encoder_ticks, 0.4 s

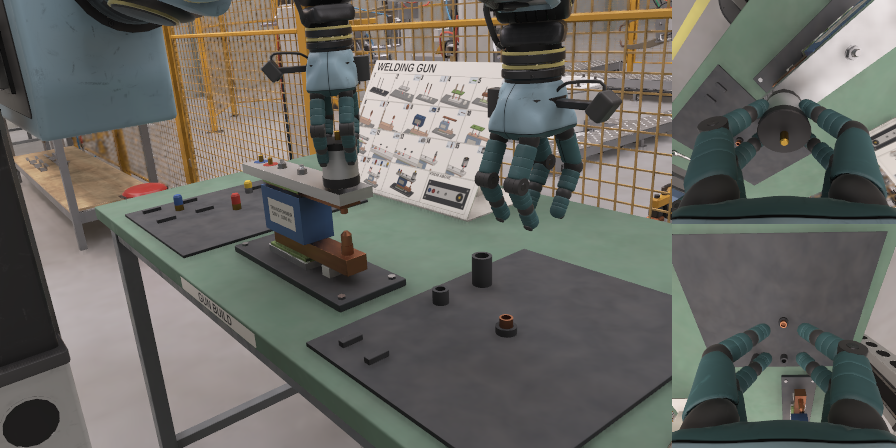R joints 68 89 -77 119 -95 82 31, 380 -385 165, 0 0 -100, -100 1 0, 27, tips 19 -22 131, 19 22 131, -19 22 131, -19 -22 131. L joints 97 -3 -99 96 -84 80 146, 331 -107 199, 0 0 -100, 66 75 0, 29, tips 19 22 130, 19 -23 131, -19 -23 131, -19 24 131. Torso joints 805. Base. Camera -129 -778 381, 52 79 -33, 81 -58 -9
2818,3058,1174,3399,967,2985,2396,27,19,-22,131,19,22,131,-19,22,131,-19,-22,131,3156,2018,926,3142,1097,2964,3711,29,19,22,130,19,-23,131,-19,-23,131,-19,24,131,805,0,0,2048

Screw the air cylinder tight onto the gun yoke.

2818,3058,1174,3399,966,2984,2397,27,19,-22,131,19,22,131,-19,22,131,-19,-22,131,3137,2021,943,3142,1079,2983,3017,14,19,7,125,19,4,119,-19,4,119,-19,-5,118,806,0,0,2048
